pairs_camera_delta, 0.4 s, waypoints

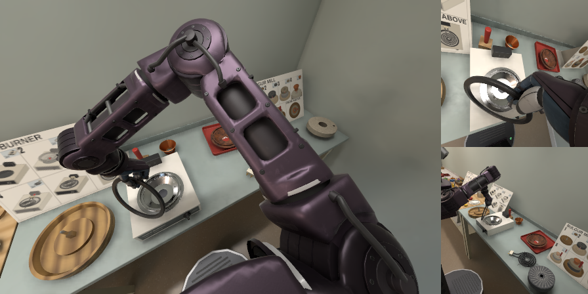R -254 113 436, -10 88 47, 26 -43 87, 0, tips 13 38 103, 19 44 105, 6 43 104, -9 36 47, -18 35 43. Base. Head -29 49. Camera 635, 0 -66 -75

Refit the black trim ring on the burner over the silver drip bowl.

position x=+32 y=-25 z=+140 rotation rx=+10.3 ry=+2.0 rz=-1.8 thumb thumb_x=+1 thumb_y=+9 thumb_z=-4 index index_x=-1 index_y=-5 index_z=-2 middle middle_x=+0 middle_y=-3 middle_z=-2 ring ring_x=+0 ring_y=+0 ring_z=+0 little little_x=+0 little_y=+0 little_z=+0 | base forward=+0 left=+0 turn_left=+0.0 | head pan=+0.1 tilt=+0.0
